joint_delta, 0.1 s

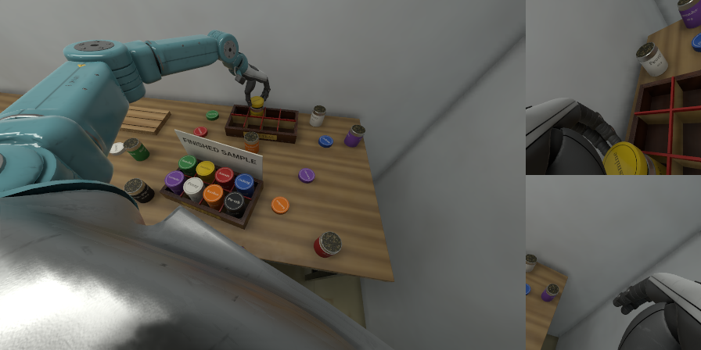R joints 120 31 -60 102 82 -114 66, 452 -137 455, 0 0 -100, 100 0 0, 96, tips 15 -12 123, 21 106 124, 4 106 125. L joints 89 52 -89 67 92 -46 -10, 637 372 103, 1 3 -100, -93 38 0, 48, tips 16 -13 125, 21 -76 125, 4 -76 125. Torso joints 306. Base. Head 31 57. Camera 129 37 508, 47 29 -84, 52 -85 0

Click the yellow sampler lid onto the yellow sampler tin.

R499501500501500501500500t500500500 L504497479495512516496485t501491499i500505499m500503500 E500499
